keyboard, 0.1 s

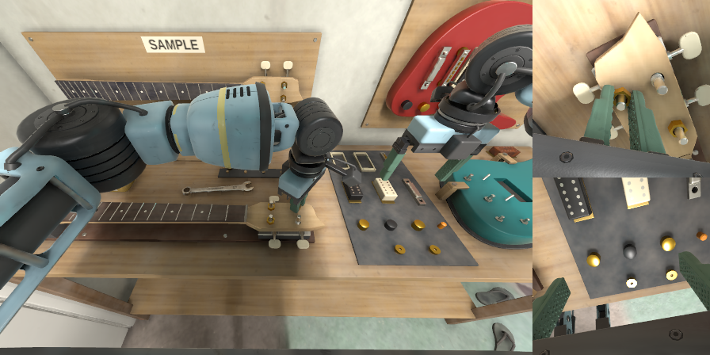R 311 279 277, 0 100 0, 100 0 -1, 110. L 76 367 264, 0 100 0, -64 0 -77, 16. Base. Camera 1295, 0 72 69, 100 0 0

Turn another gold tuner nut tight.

R> x1 L> e12 x16
